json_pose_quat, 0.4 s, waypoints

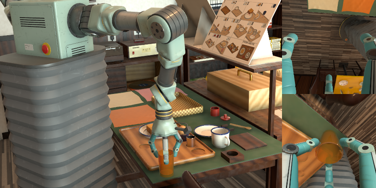R 63 -483 73, 1 0 -100, -91 42 -1, 53, tips 0 -34 147, 30 17 147, -30 17 147. L 393 343 484, 0 0 -100, 0 -100 0, 142, tips 0 82 147, 71 -41 147, -71 -41 147. Base. Camera -961 -1205 702, 75 60 -30, 61 -79 -6
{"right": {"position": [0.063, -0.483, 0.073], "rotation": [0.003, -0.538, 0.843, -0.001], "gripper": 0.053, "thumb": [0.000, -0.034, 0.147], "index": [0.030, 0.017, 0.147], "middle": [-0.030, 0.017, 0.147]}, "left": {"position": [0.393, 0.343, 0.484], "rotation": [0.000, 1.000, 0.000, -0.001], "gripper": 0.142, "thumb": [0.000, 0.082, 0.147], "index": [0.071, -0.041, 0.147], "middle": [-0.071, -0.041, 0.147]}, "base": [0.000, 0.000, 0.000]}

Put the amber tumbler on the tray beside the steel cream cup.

{"right": {"gripper": 0.036, "thumb": [0.000, -0.023, 0.143], "index": [0.016, 0.009, 0.141], "middle": [-0.016, 0.009, 0.142]}}
